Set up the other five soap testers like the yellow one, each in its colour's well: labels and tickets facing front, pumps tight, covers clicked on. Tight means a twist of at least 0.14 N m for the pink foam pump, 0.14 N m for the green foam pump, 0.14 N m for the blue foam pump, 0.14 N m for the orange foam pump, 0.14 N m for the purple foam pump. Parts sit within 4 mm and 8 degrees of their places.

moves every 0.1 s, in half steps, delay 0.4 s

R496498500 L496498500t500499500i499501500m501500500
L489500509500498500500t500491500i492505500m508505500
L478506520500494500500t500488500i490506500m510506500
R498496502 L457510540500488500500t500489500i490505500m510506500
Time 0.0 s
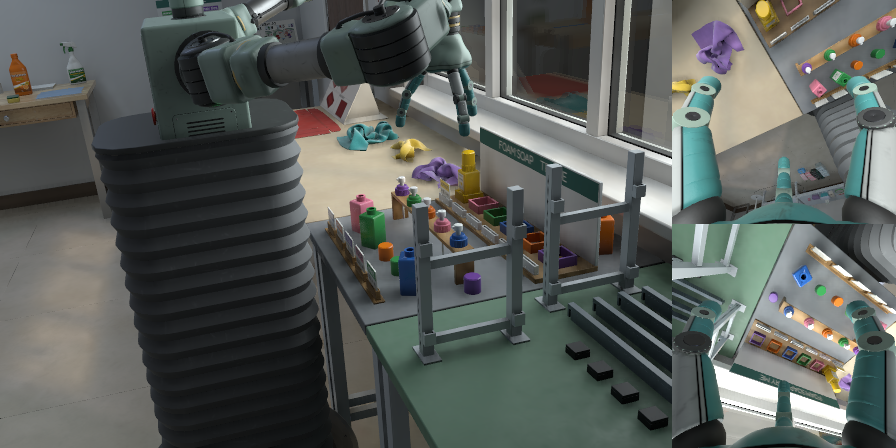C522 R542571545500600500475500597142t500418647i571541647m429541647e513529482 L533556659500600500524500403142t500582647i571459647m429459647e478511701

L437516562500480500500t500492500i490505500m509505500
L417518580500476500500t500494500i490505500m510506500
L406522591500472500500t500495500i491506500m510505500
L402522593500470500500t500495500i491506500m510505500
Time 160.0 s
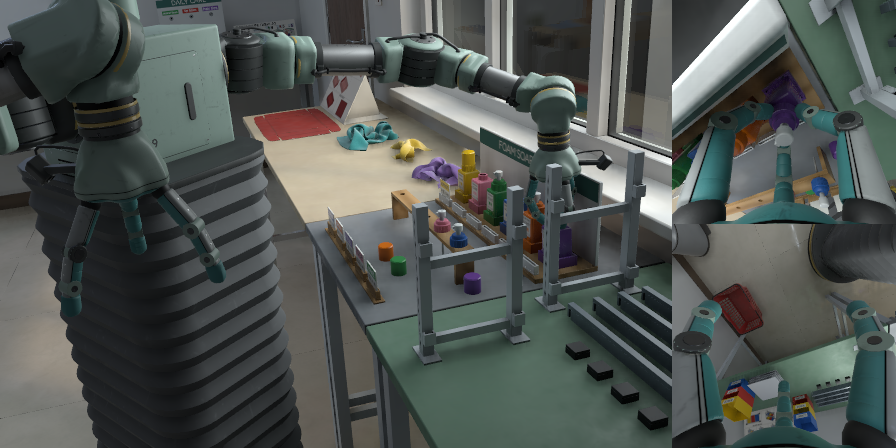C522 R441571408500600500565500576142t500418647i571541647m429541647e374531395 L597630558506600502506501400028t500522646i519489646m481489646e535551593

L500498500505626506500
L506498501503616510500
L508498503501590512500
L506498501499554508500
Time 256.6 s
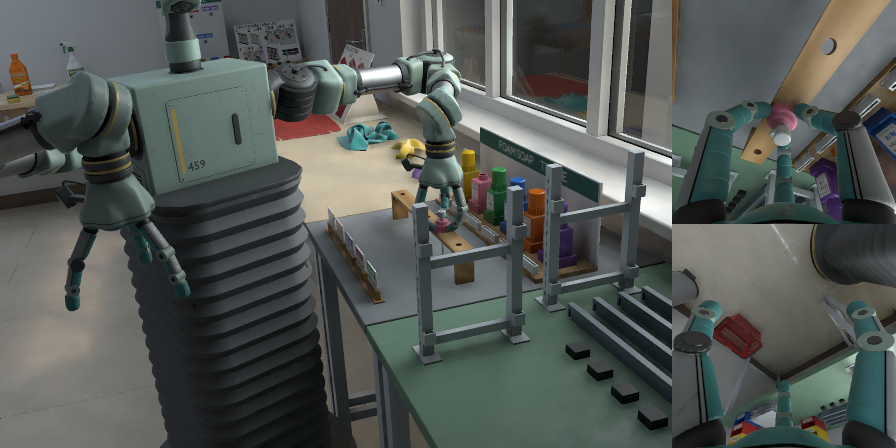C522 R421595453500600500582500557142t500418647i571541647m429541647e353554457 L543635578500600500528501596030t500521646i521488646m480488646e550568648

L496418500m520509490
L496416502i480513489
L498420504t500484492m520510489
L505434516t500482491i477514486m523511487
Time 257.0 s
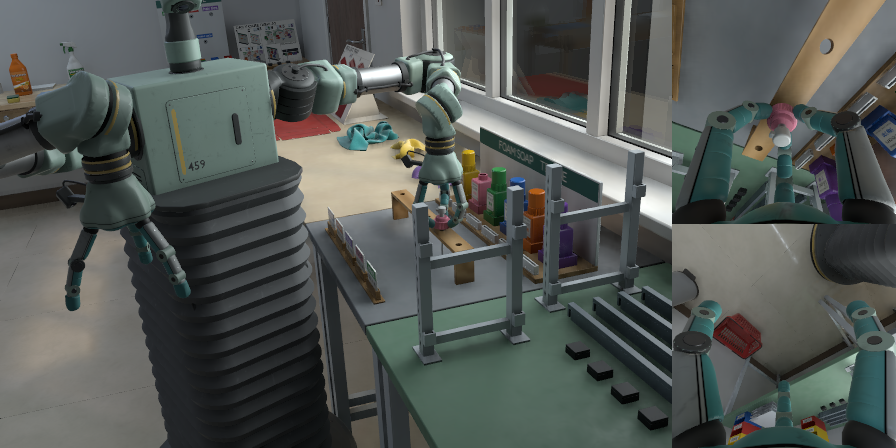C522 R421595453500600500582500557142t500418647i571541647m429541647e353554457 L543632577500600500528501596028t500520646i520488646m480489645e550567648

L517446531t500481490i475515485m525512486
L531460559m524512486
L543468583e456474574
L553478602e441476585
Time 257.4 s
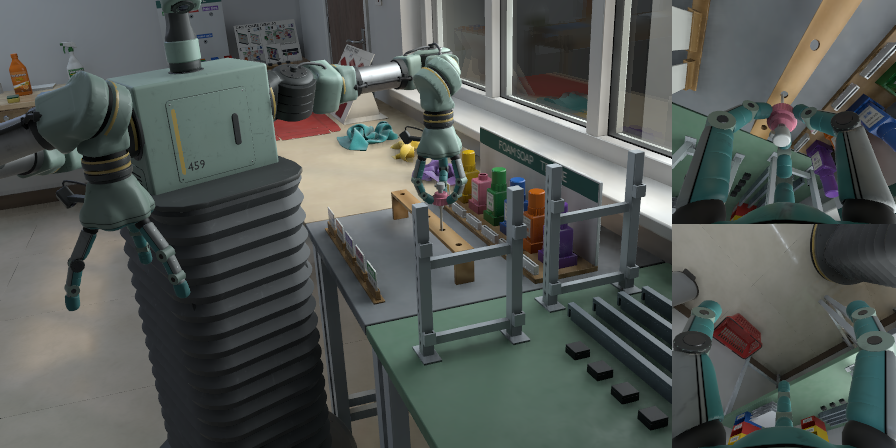C522 R421595453500600500582500557142t500418647i571541647m429541647e353554457 L543618578500600499528501596028t500520646i521488646m480489645e549565648

L558484609
L560488613
L562490613
L562492611
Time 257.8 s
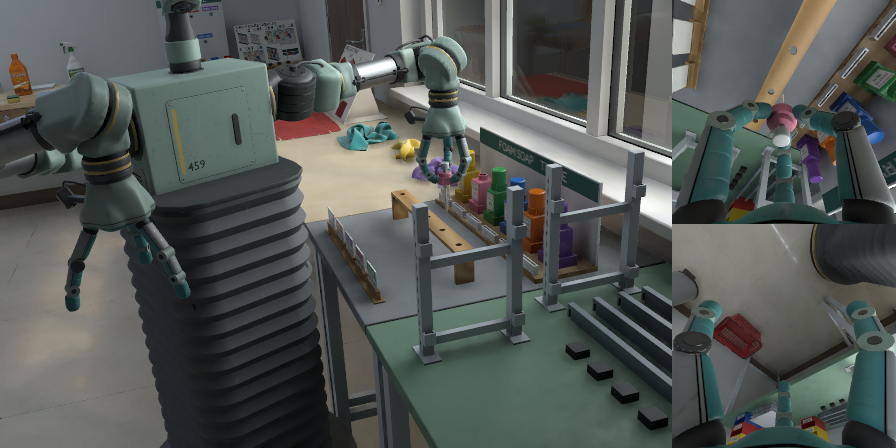C522 R421595453500600500582500557142t500418647i571541647m429541647e353554457 L548610586500600500528501596028t500520646i521488646m480489645e545561656

L560494611
L560496613e453484538
L560496613
L558494607
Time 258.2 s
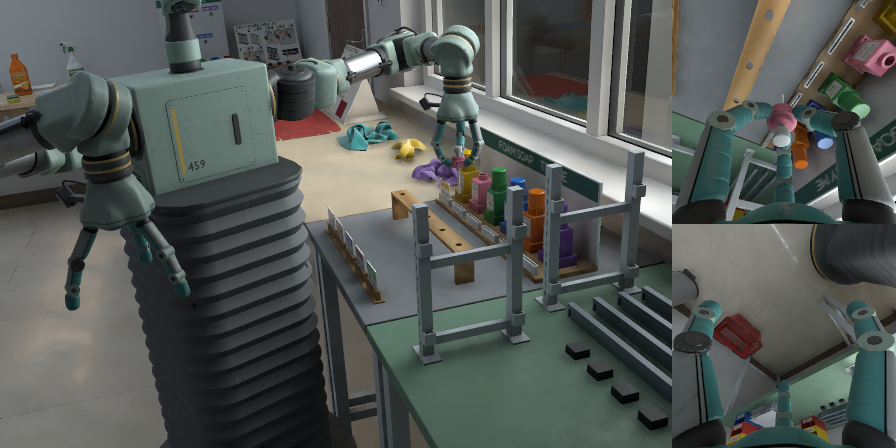C522 R421595453500600500582500557142t500418647i571541647m429541647e353554457 L558608605499600499528501596028t500520646i521488646m480489645e532557671

L553496600
L543496579502500498500
L529496558
L515498531
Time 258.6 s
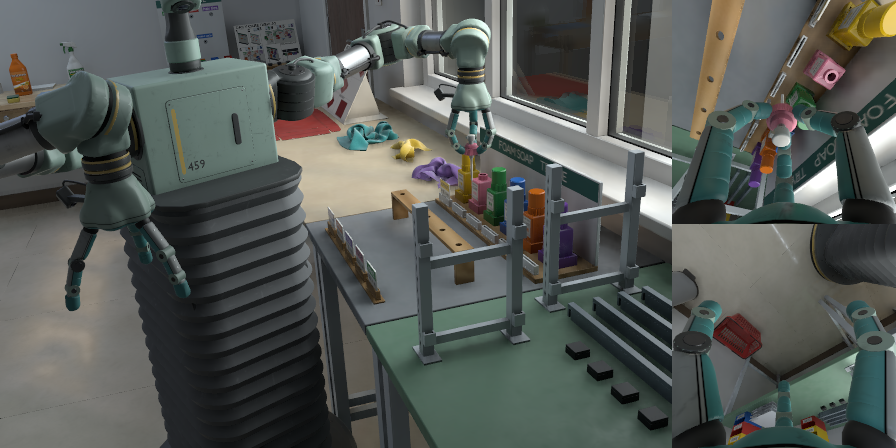C522 R421595453500600500582500557142t500418647i571541647m429541647e353554457 L569608624499600499528501596028t500520646i521488646m480489645e523553678

Li474515484m525511486
L498500502
L498500500
hold
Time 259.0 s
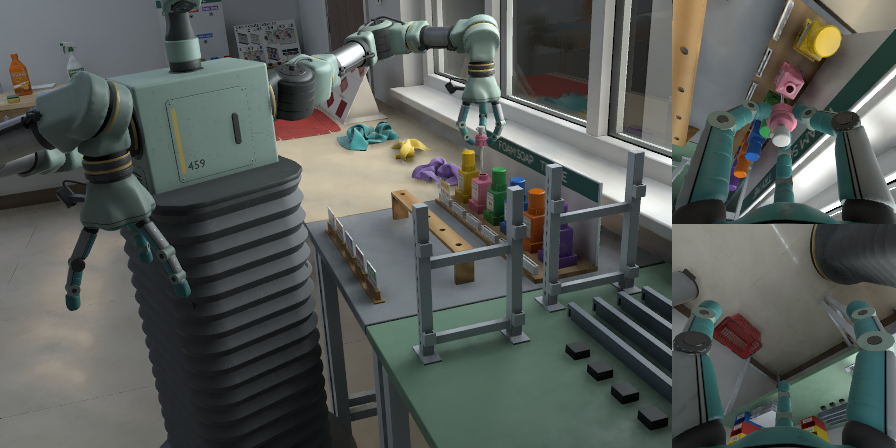C522 R421595453500600500582500557142t500418647i571541647m429541647e353554457 L577608640499600499528501596028t500520646i521488646m480489645e519550680

hold
hold
L498512500
L498530502
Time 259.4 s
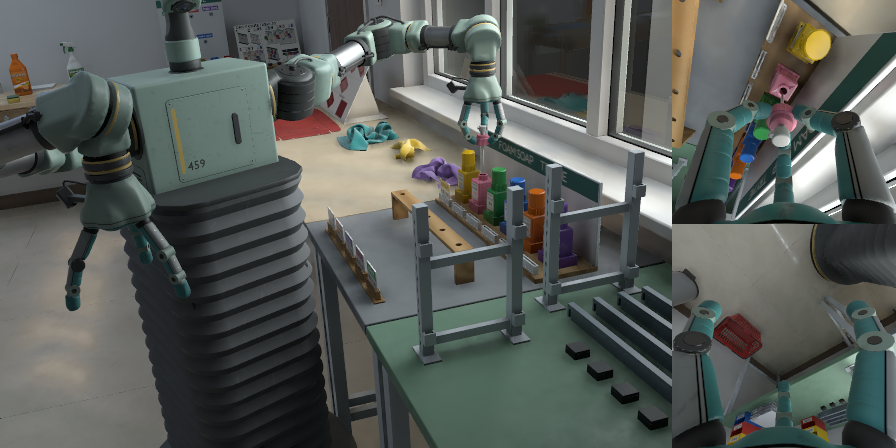C522 R421595453500600500582500557142t500418647i571541647m429541647e353554457 L578608641500600500528500596028t500519645i521488646m481489645e519550681

L498552502e500528504
L498566502
L498572500
L496568500
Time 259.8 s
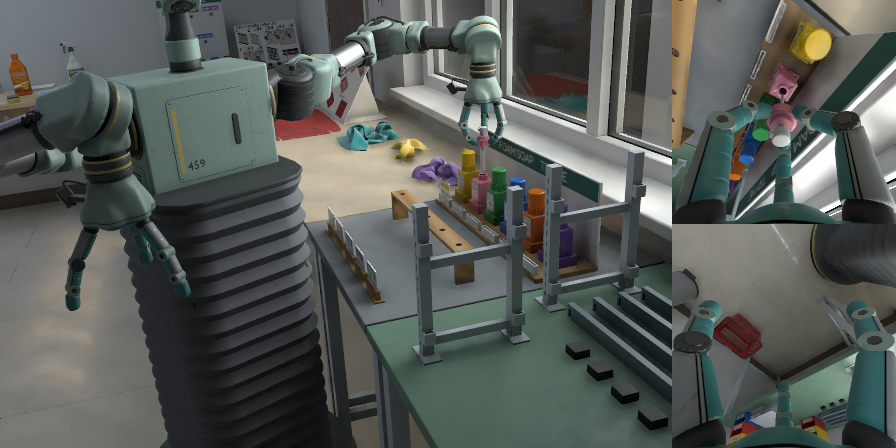C522 R421595453500600500582500557142t500418647i571541647m429541647e353554457 L578610641500600500528500596028t500519645i521488646m481489645e519550681

L496554500
L496538500
L496526500
L498518500
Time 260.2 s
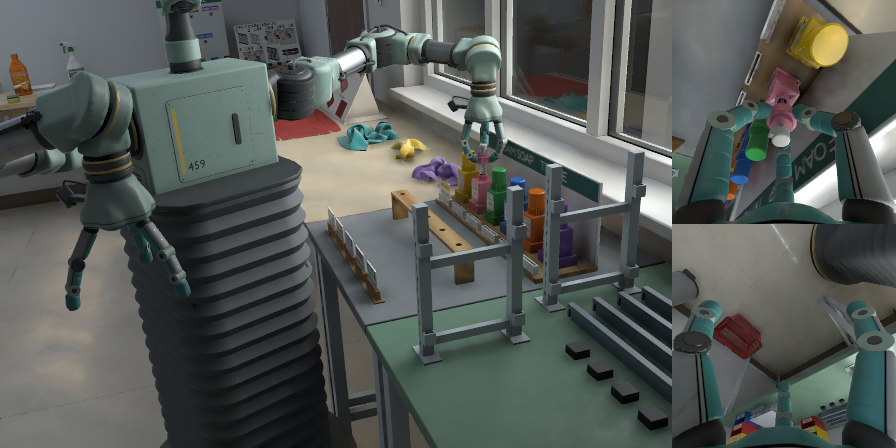C522 R421595453500600500582500557142t500418647i571541647m429541647e353554457 L578621641500600500528500596028t500519645i521488646m481489645e520555681

L498512500
hold
Lt500482491i474514484m525511486
L498502500
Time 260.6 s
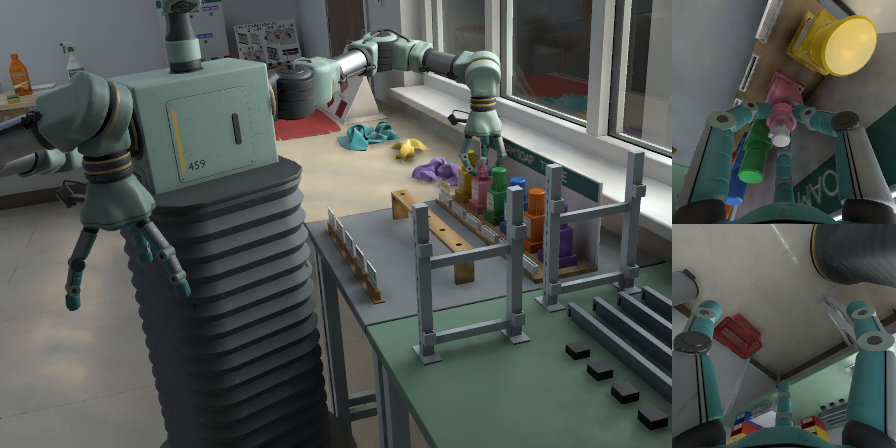C522 R421595453500600500582500557142t500418647i571541647m429541647e353554457 L578629641500600500528500596028t500519645i521488646m481489645e521557681

hold
L496502500500506498500
L492500499501538492500
L486500497505576488500e483494512
L486500497507608489500e485488509
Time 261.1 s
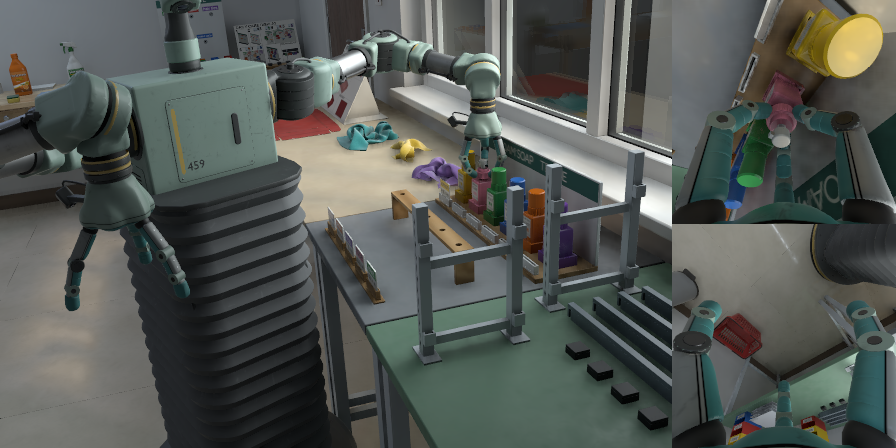C522 R421595453500600500582500557142t500418647i571541647m429541647e353554457 L578630641500600500528500596028t500519645i521488645m481489645e521558681

L490500499508622495500e494486503
L494502501508628499500
L496502502508628501500m526509486
L496502502508628501500
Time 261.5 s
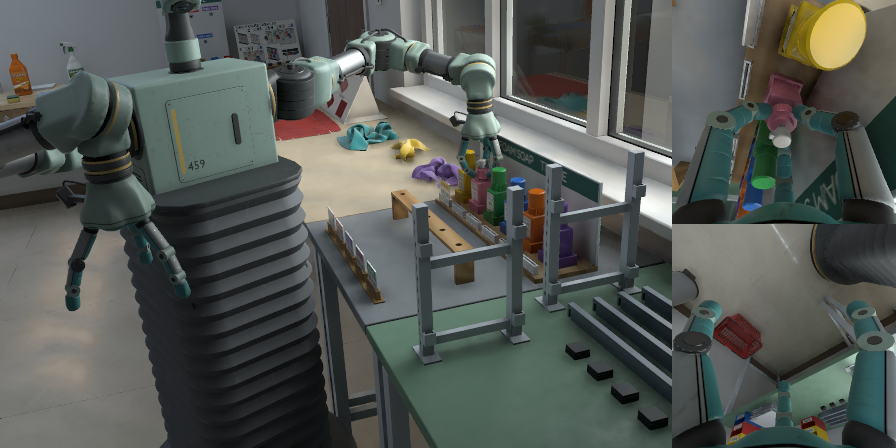C522 R421595453500600500582500557142t500418647i571541647m429541647e353554457 L577629641505600501552497586028t500520645i520488645m480489645e519557682

L496502502508628501500e505482493
L496502502508630501500
L496502504510630501500
L496502504510628501500e507484491
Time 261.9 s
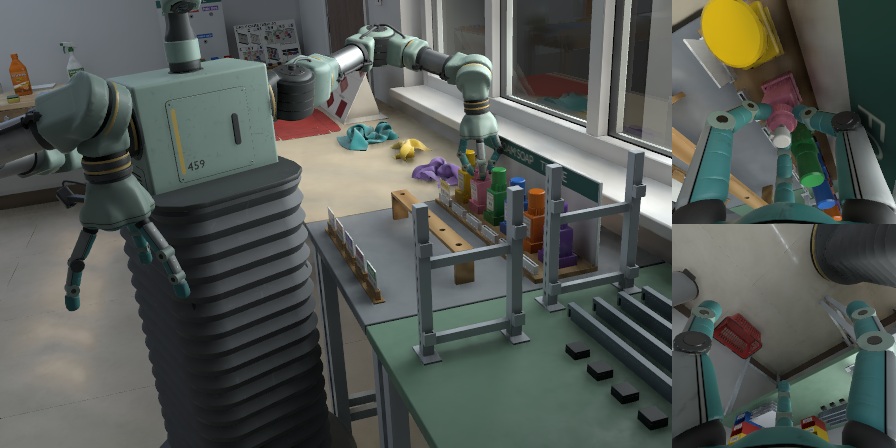C522 R421595453500600500582500557142t500418647i571541647m429541647e353554457 L577629641507600501596493527028t500519645i520488645m480489645e518554682

L496502504510628503500
L496502502508628503500
L496502504508628501500e507486491
L498502504508628501500
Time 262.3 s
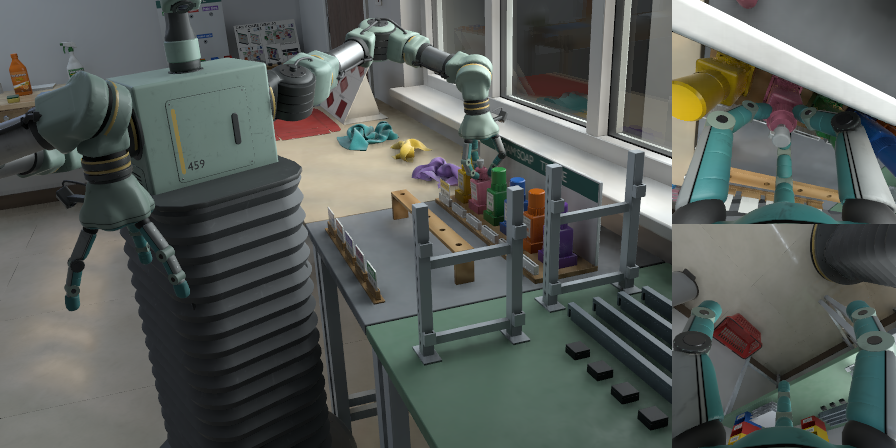C522 R421595453500600500582500557142t500418647i571541647m429541647e353554457 L577629641507600501583495445028t500519645i521488645m481489645e519549680

L498502504508628501500
L498502504508630501500e507488491
L498502502508630501500
L498500502508630501500
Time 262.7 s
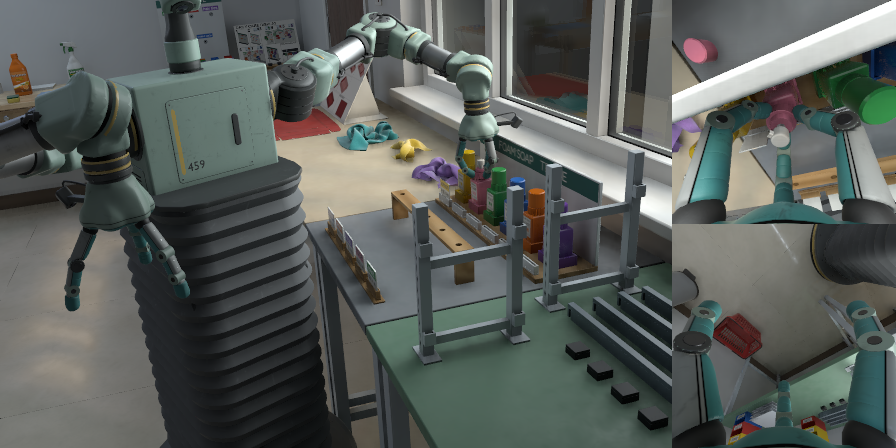C522 R421595453500600500582500557142t500418647i571541647m429541647e353554457 L577630640506600501531499405028t500519645i521488645m481489645e520547679

L498500502508628501500e507488491
L498500504508628501500
L500500504508626501500
L504500504505620506500t501483492i473513484e513496489
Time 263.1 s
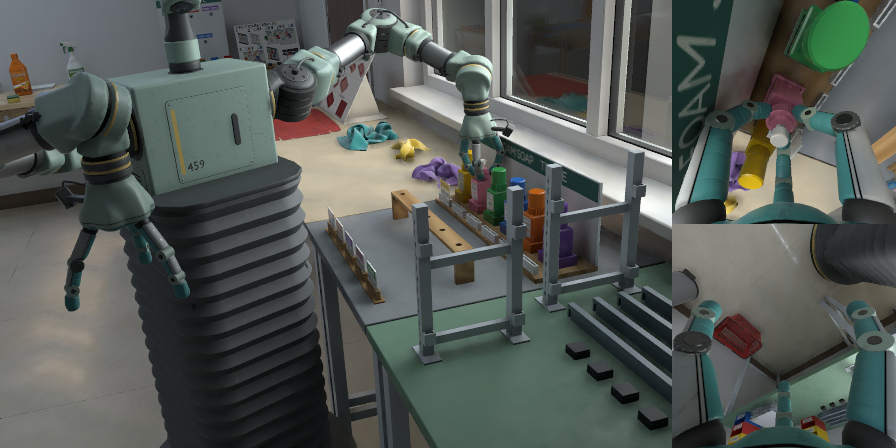C522 R421595453500600500582500557142t500418647i571541647m429541647e353554457 L576630641506600501456503410028t500519645i521488645m481488645e520544679

L510502503501608512500
L510502503499574512500
hold
hold
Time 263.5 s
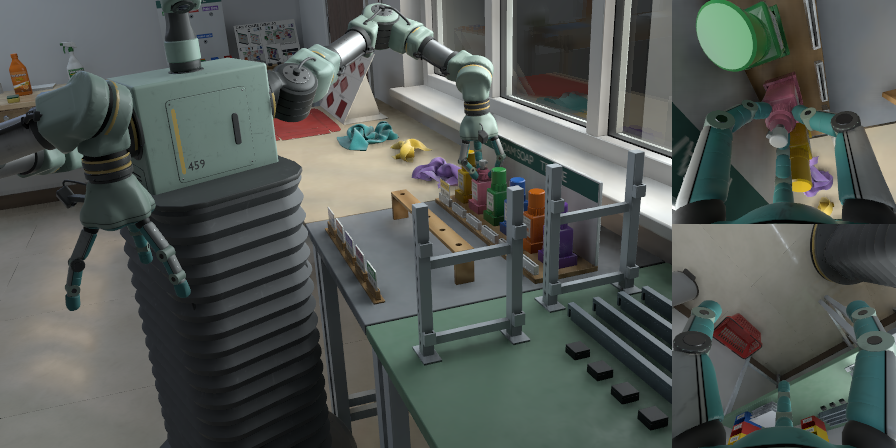C522 R421595453500600500582500557142t500418647i571541647m429541647e353554457 L577630641505600501407506465028t500519645i521488645m481488645e521542677

hold
hold
L500500500t500491497i485507494m514505495
L500494500t500501500i499500500m501500500
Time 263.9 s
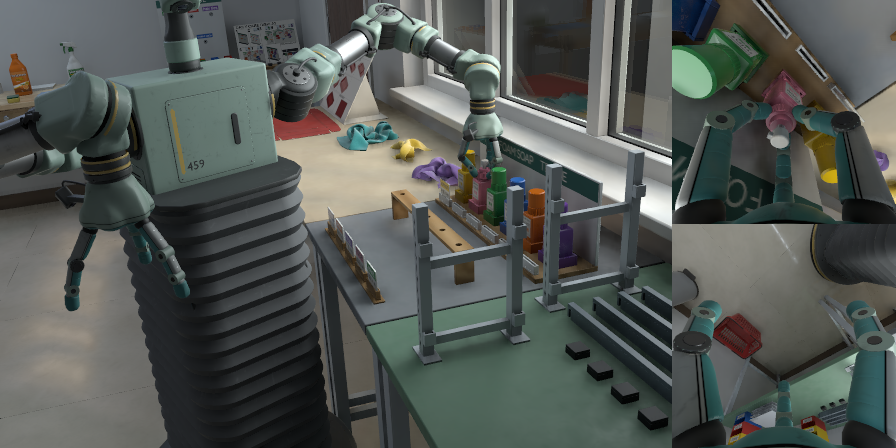C522 R421595453500600500582500557142t500418647i571541647m429541647e353554457 L578630641500600500400500505028t500519645i521488645m481488645e523542675

L500468500t500501500i501499500m499499500
L498438500t500502500i502499500m498499500
L492414499500490498500t500503499i502499499m498498499
L480416498500478500500t500505500i502499500e475470508
L473446494500458500500t500505500m498499500e479484510
L471478494500442500500t500505501m498499501e485498509
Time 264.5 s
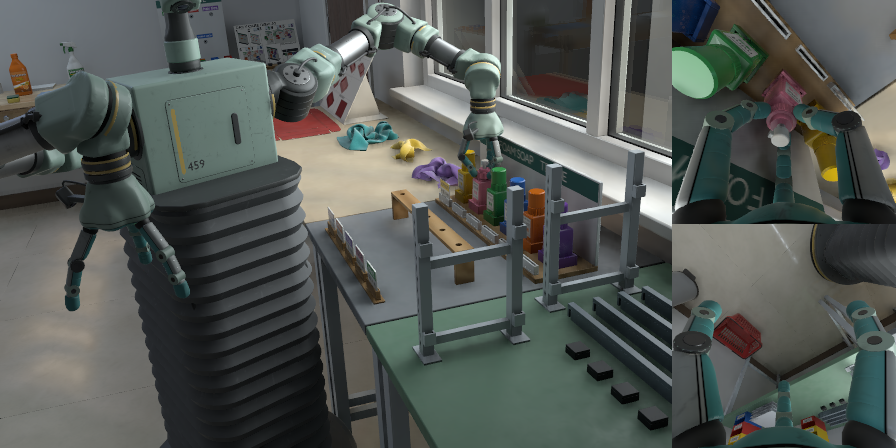C522 R421595453500600500582500557142t500418647i571541647m429541647e353554457 L578629641499600500400499505032t500521646i522487646m479488646e523541675

L482498496500428500500i501500501m498499501
L490500499500420500500
L496498500500418500500m498500501
L496496500500418500500
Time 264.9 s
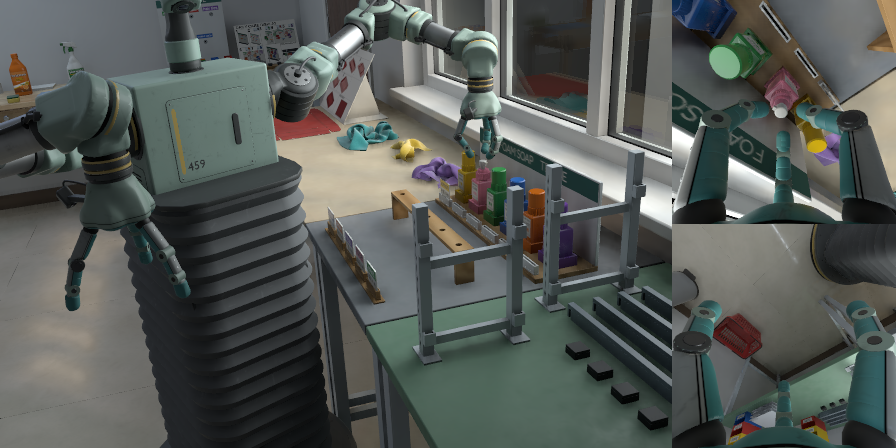C522 R421595453500600500582500557142t500418647i571541647m429541647e353554457 L576616641500600500400500494038t500526646i524486646m477486645e519536677

L496496500500418500500t500501500e500510504
L496496500500418500500
L498496500500416500500
L498498502500416500500
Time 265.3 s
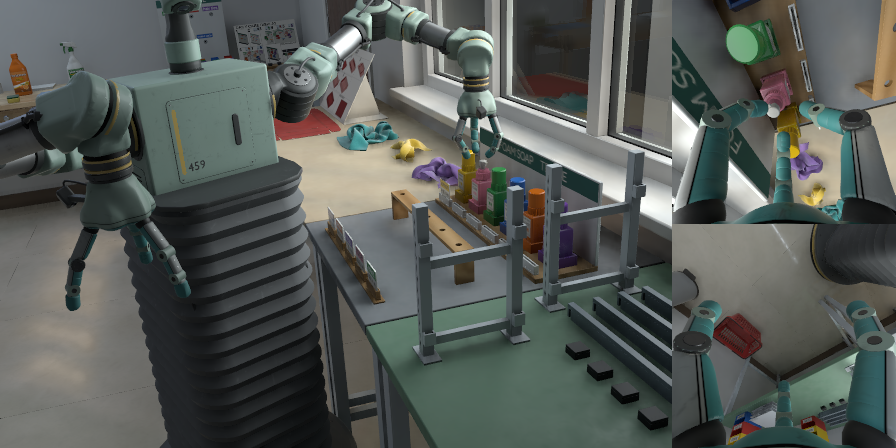C522 R421595453500600500582500557142t500418647i571541647m429541647e353554457 L574616640500600500413500451042t500529646i525486647m475485646e518536677

L498496500500418498500
L496496500500418498500e500512504
L496496500500418500500
L496496500500416500500
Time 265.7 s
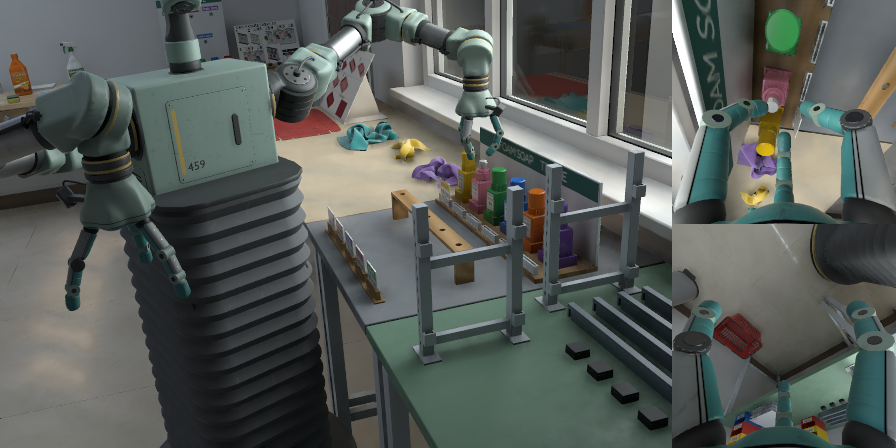C522 R421595453500600500582500557142t500418647i571541647m429541647e353554457 L574616640500600500447500415043t500530646i525486647m474485647e518537678

L498498502500418500500
L498496500500418500500
L498496500500418500500e502514504
L498496500500418500500
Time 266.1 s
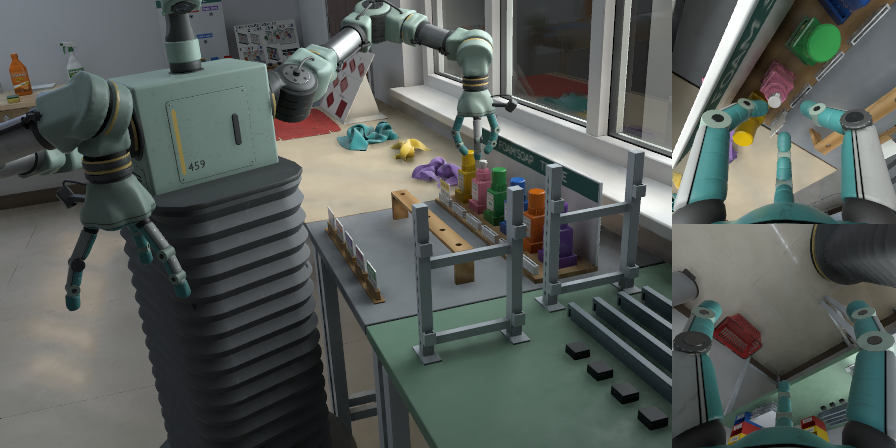C522 R421595453500600500582500557142t500418647i571541647m429541647e353554457 L573616640500600500494500400043t500530646i525486647m474485647e517539679

L496498500500418500500
L496498500500418500500
L496496500500416498500
L498496500500416498500e502512502
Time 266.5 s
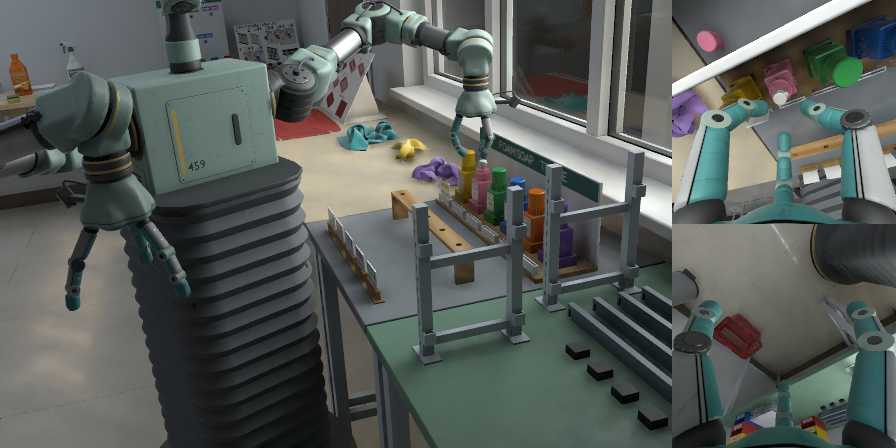C522 R421595453500600500582500557142t500418647i571541647m429541647e353554457 L574616640500600500543500410043t500530646i525486647m474485647e517540679

L498496500500416500500
L498496500500418500500
L498496500500418500500
L498496500500418500500e502514502
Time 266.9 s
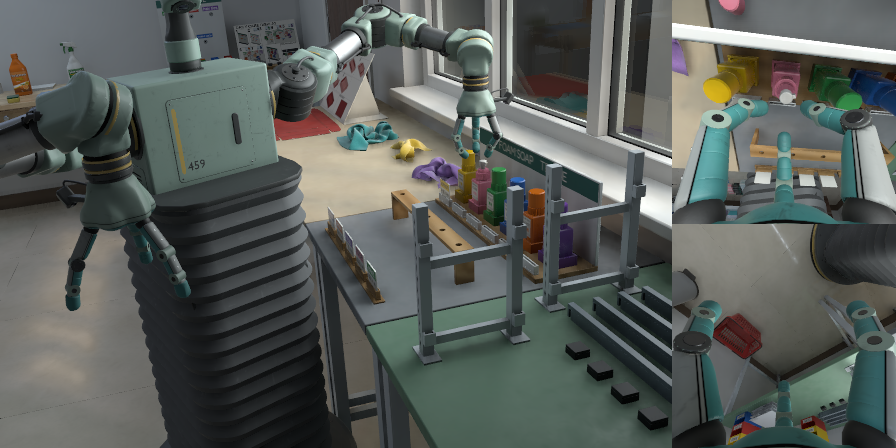C522 R421595453500600500582500557142t500418647i571541647m429541647e353554457 L573616640500600500581500441043t500530646i525486647m474485647e517542680

L496496500500418500500
L496498500500418500500
L496496500500418500500
L496496500500416500500e504516502
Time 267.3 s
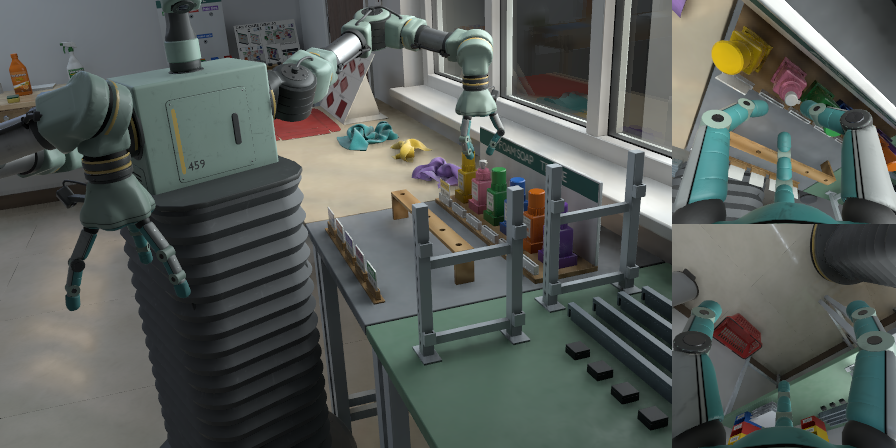C522 R421595453500600500582500557142t500418647i571541647m429541647e353554457 L574615640500600500599500487043t500530646i525486647m474485647e517543680

L498496500500416500500
L498496500500418500500
L498498500500418500500
L498498500500418500500
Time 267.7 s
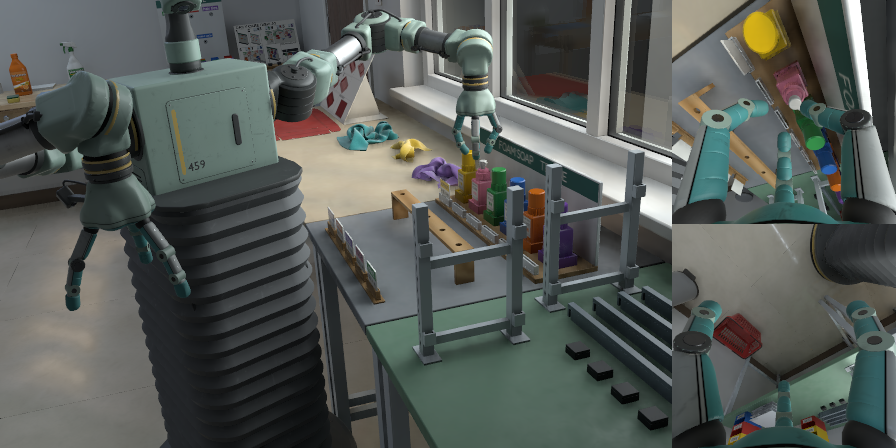C522 R421595453500600500582500557142t500418647i571541647m429541647e353554457 L573615640500600500591500541043t500530646i525486647m474485647e517546681

L498496500500420500500e502516502
L498496500500426500500
L506496503500442500500
L514500505500460500500
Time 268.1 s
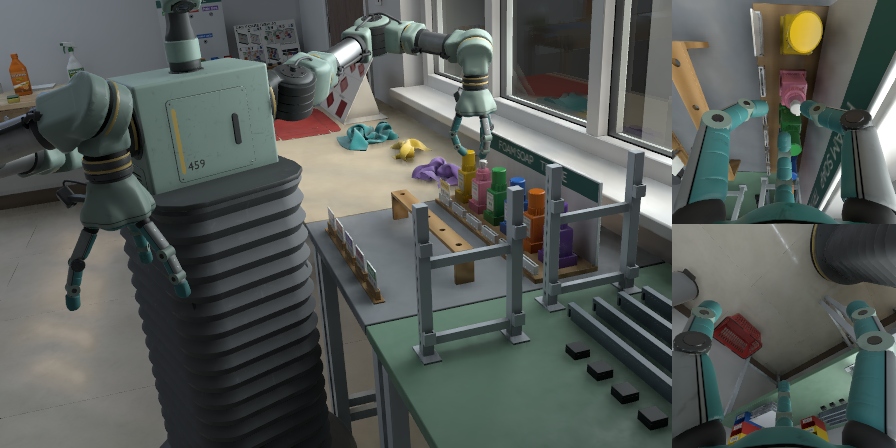C522 R421595453500600500582500557142t500418647i571541647m429541647e353554457 L573615640500600500565500576043t500530646i525486647m474485647e517548681

L521518506500478500500
L521540506
L512558505
L506562503
